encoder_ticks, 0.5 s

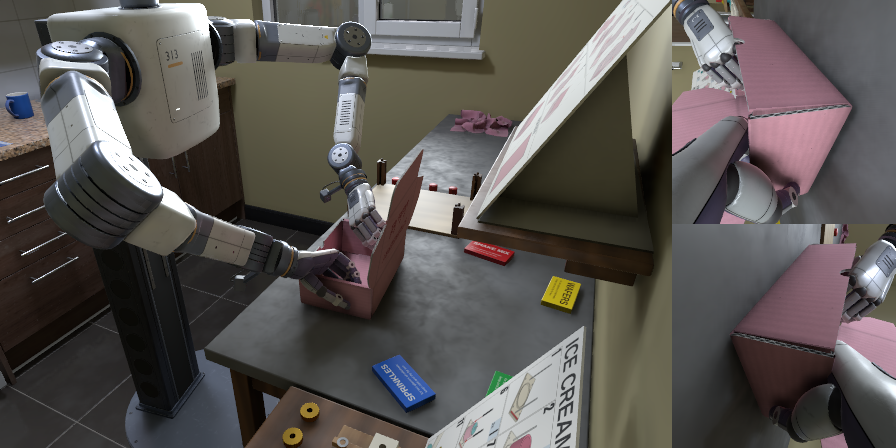R joints 75 46 -130 114 150 41 -132, 496 -138 32, 77 -13 -63, 13 99 -4, 5, tips 14 37 124, 21 58 125, 4 57 125, -13 58 121, -27 58 109. L joints 86 36 -137 107 144 28 -118, 523 84 42, 74 -4 -67, 8 100 2, 19, tips 16 -35 122, 21 -71 125, 4 -68 125, -12 -65 122, -28 -67 109. Torso joints 753. Base. Camera 713 -860 602, -27 84 -47, 95 30 -2
2904,2570,572,3345,3750,2511,543,5,14,37,124,21,58,125,4,57,125,-13,58,121,-27,58,109,3023,2456,492,3267,3687,2364,702,19,16,-35,122,21,-71,125,4,-68,125,-12,-65,122,-28,-67,109,753,0,0,2048

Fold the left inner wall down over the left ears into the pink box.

2893,2568,575,3335,3736,2514,549,0,18,48,121,21,55,124,4,54,123,-12,58,121,-27,58,109,3011,2445,496,3280,3717,2420,626,3,17,-56,114,21,-53,122,4,-60,124,-12,-61,122,-28,-63,109,754,0,0,2048
